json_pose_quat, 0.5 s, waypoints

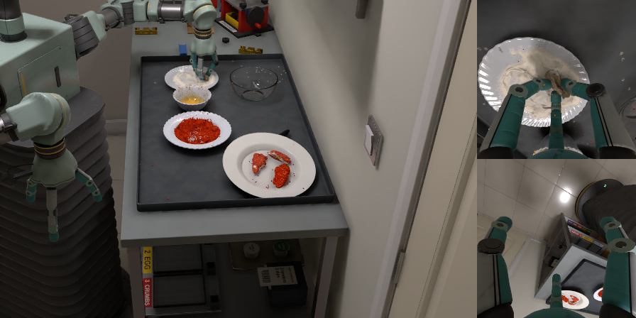R 417 -320 229, 0 0 -100, -50 86 0, 142, tips 0 -82 147, 71 41 147, -71 41 147. L 196 673 28, 0 0 -100, 67 74 0, 14, tips 0 16 147, 13 -9 146, -12 -8 147. Base. Camera 1189 -1067 1108, -35 73 -59, 89 46 3
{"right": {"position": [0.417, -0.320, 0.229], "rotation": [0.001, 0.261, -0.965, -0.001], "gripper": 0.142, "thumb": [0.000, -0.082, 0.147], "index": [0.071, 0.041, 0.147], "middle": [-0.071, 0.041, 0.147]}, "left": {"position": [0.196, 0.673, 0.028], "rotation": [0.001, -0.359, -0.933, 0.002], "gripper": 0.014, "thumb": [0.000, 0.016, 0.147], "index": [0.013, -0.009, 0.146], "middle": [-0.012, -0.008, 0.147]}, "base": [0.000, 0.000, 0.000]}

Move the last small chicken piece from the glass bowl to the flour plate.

{"right": {"rotation": [0.001, 0.261, -0.965, -0.002], "thumb": [0.000, -0.083, 0.147]}, "left": {"position": [0.181, 0.657, 0.026], "gripper": 0.000, "thumb": [0.000, 0.011, 0.145], "index": [0.010, -0.006, 0.145], "middle": [-0.006, -0.003, 0.144]}}
